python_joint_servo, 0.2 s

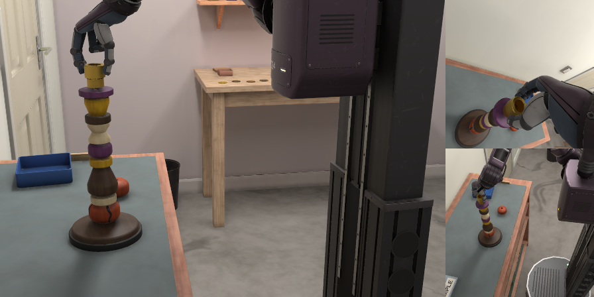R joints 137 -1 -125 101 -77 75 -56, 470 31 1198, 0 0 -100, 79 -62 0, 34, tips 13 16 105, 20 63 106, 5 63 106, -8 34 55, -18 33 50. Torso joints 770. Base. Camera 477 1033 1359, -22 -93 -30, -97 23 0
arm.servo_j([2.391, -0.016, -2.181, 1.761, -1.341, 1.315, -0.972])
arm.gripper.move(0.034)
arm.move_thumb(0.013, 0.016, 0.105)
arm.move_index(0.020, 0.063, 0.106)
arm.move_middle(0.005, 0.063, 0.106)
arm.move_ring(-0.008, 0.034, 0.055)
arm.move_little(-0.018, 0.033, 0.050)
torso.move(0.770)
base.move(0.000, 0.000, 0.000)

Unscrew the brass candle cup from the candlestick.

arm.servo_j([2.392, -0.020, -2.182, 1.757, -1.330, 1.316, -0.971])
arm.gripper.move(0.017)
arm.move_thumb(0.013, 0.021, 0.105)
arm.move_index(0.020, 0.062, 0.106)
arm.move_middle(0.005, 0.062, 0.106)
